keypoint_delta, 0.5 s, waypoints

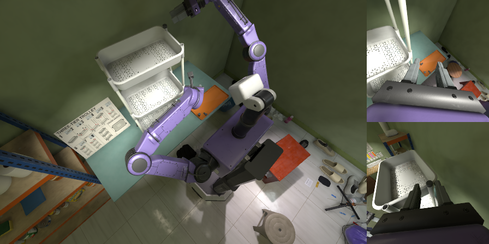R -58 493 809, -89 40 -21, -23 0 97, 38. L 46 714 553, 11 62 77, 99 -4 -11, 42. Base. Camera 1259, -2 90 44, 100 2 0

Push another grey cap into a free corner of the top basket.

R500500500 L487734516591454461613449520 B500500500
